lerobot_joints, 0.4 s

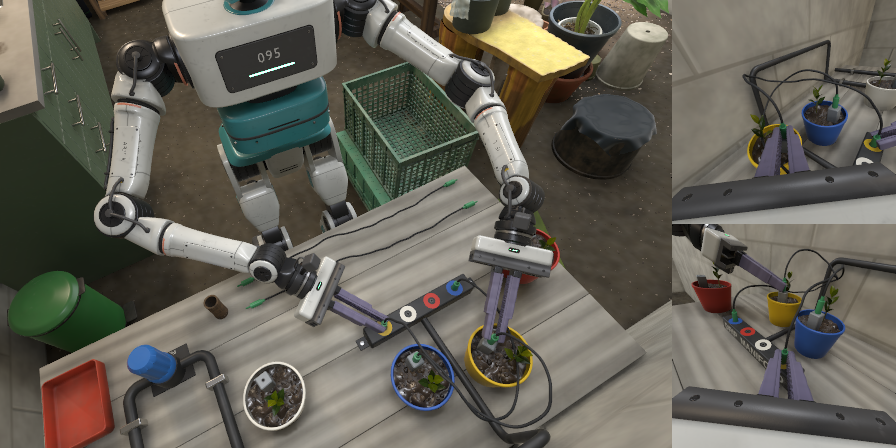R joints 61 30 -81 84 -140 19 29, 648 12 55, 64 64 -44, 70 -71 0, 11. L joints 68 35 -68 56 -69 31 -47, 767 176 126, 69 -58 -43, -64 -76 0, 11. Torso joints 309. Camera 845 -120 804, -51 16 -84, 39 92 -6
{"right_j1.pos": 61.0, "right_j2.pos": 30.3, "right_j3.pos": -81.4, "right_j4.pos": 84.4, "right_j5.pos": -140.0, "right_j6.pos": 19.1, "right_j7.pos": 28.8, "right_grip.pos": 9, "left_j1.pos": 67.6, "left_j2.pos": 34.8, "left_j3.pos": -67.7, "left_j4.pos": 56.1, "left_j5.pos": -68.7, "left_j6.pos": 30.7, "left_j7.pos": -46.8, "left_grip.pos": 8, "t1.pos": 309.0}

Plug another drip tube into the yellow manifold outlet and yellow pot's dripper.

{"right_j1.pos": 61.0, "right_j2.pos": 30.2, "right_j3.pos": -81.5, "right_j4.pos": 84.1, "right_j5.pos": -139.9, "right_j6.pos": 18.9, "right_j7.pos": 28.7, "right_grip.pos": 20, "left_j1.pos": 67.5, "left_j2.pos": 34.6, "left_j3.pos": -67.6, "left_j4.pos": 55.8, "left_j5.pos": -68.6, "left_j6.pos": 30.8, "left_j7.pos": -47.1, "left_grip.pos": 18, "t1.pos": 309.4}
